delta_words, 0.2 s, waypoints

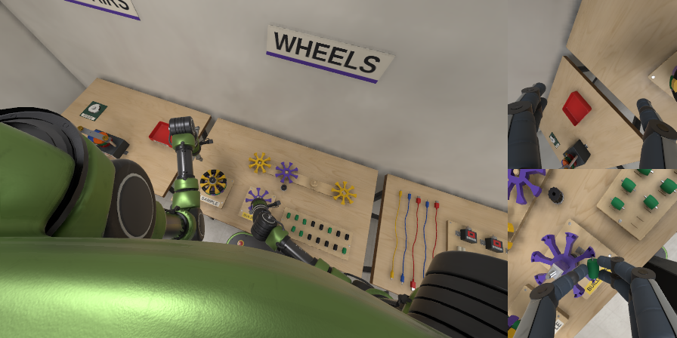R 44 918 200, 16 97 17, 36 10 -93, 12, tips 0 -14 145, 12 15 146, -12 15 147. L -264 817 490, -8 83 55, 12 56 -82, 126, tips 0 75 145, 12 -74 147, -12 -74 147. Base. Camera 1033, 0 91 40, 100 0 0

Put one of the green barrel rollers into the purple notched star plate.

R left 2 down 7 ccw 2 close 12t500507498i500494497m500492497 L right 0 B500500500
